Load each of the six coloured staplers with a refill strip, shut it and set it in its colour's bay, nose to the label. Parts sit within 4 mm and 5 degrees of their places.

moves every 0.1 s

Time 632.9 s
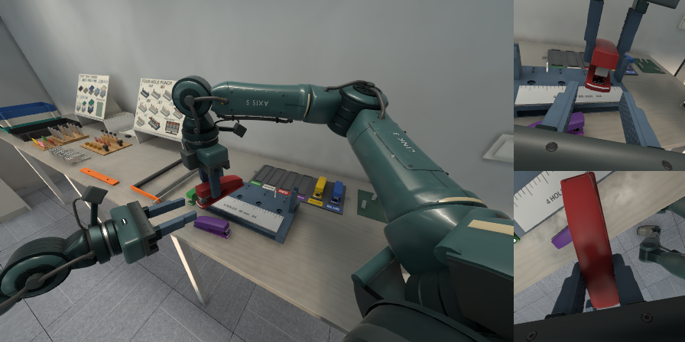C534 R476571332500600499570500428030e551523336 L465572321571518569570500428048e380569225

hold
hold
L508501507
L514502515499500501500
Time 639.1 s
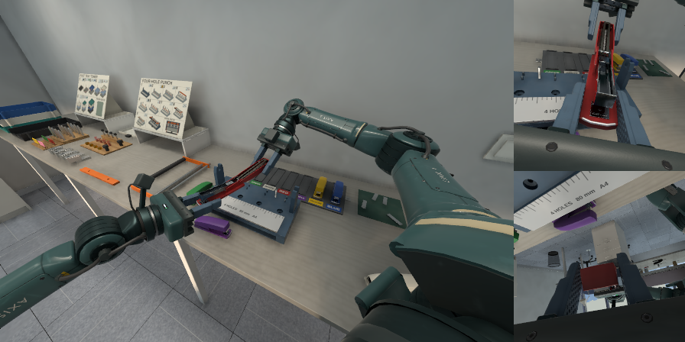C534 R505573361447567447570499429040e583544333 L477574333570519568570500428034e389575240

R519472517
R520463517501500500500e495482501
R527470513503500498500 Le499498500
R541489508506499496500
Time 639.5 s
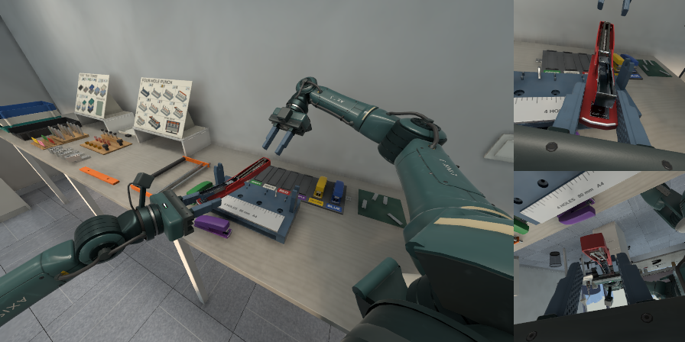C534 R516560367448569450570500429040e582538333 L477574333570519568570500428034e389575240

R551509504507499494500
R552522503508499493500
R551526504508498493500
R550526503508498493500
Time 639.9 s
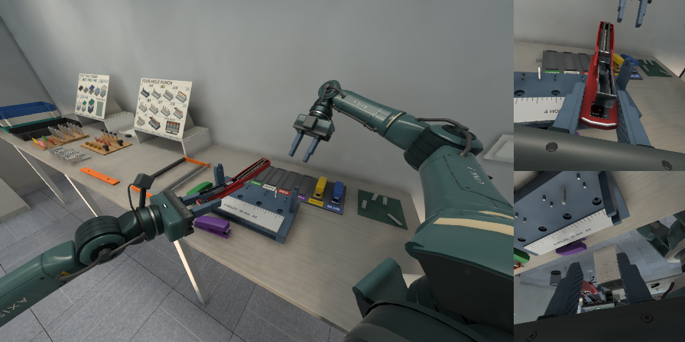C534 R538569369456579457572502430040e593539327 L477574333570519568570500428034e389575240

R551526503508498493500
R551526504508499493500
R551527504508499493500
R550526504509498493500
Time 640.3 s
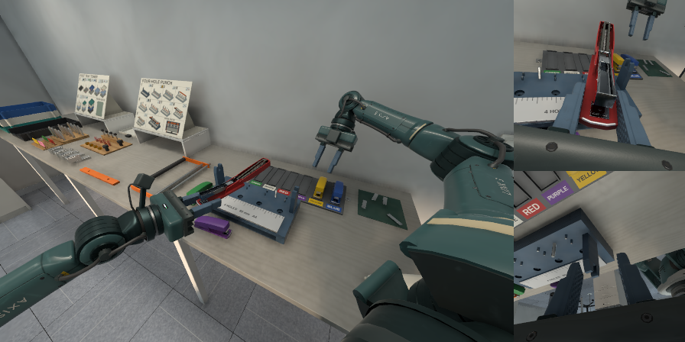C534 R560581370465587466573503432040e603542319 L477574333570519568570500428034e389575240

R550526504508498493500
R550526504508498493500
R551525504508499493500
R551525504508499493500
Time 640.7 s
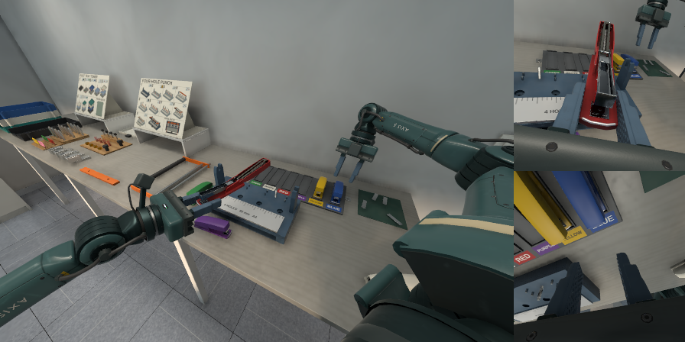C534 R581591372475594476575503434040e610543312 L477574333570519568570500428034e389575240

R552526504508498492500
R551526504508498492500
R550525504508498493500
R551525504508499493500
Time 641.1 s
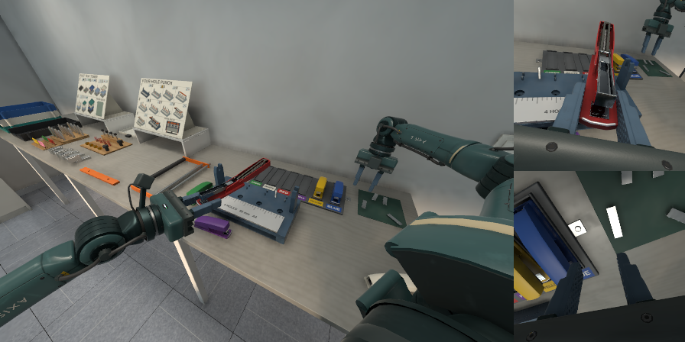C534 R603602374486598486578502437040e614544307 L477574333570519568570500428034e389575240

R552525504508499492500
R551525504508498492500
R548524504508498493500
R544521503507499494500
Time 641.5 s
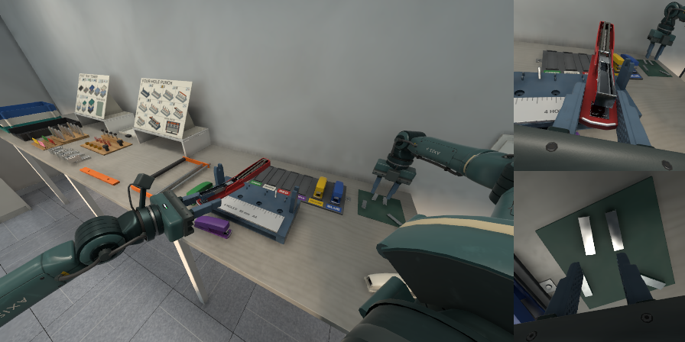C534 R625613375497600497580501440040e616545303 L477574333570519568570500428034e389575240

R532515502505499495500
R514507502
hold
hold
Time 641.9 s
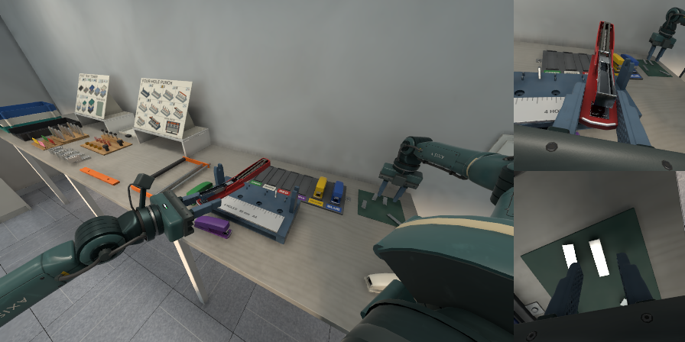C534 R631616375500600500580500440040e617545303 L477574333570519568570500428034e389575240

hold
hold
R500499500500500500483
hold
hold
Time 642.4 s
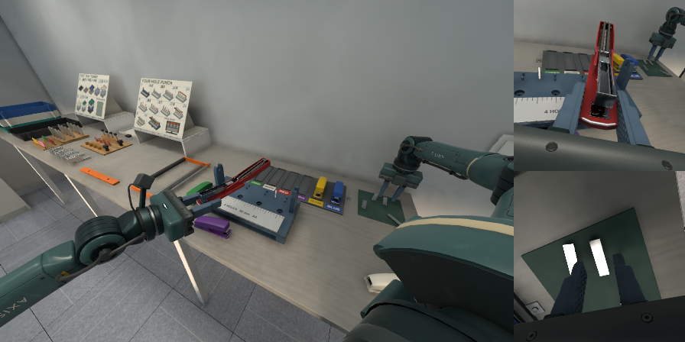C534 R631615376500600500580500440027e617545303 L477574333570519568570500428034e389575240

hold
R500503500
R501506500501498499500
R501509500502497498500
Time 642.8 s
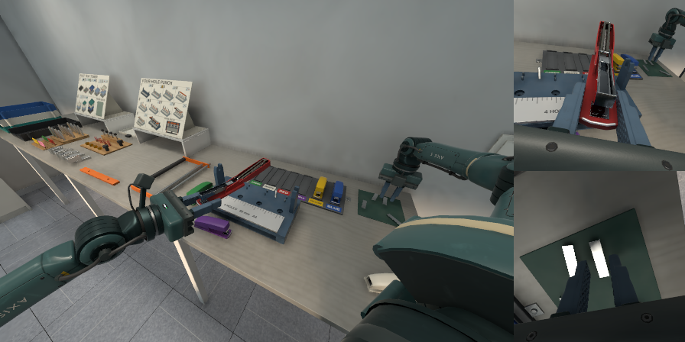C534 R631617376501600501581500441023e617545303 L477574333570519568570500428034e389575240

R501509500
R500507500
hold
R500501500
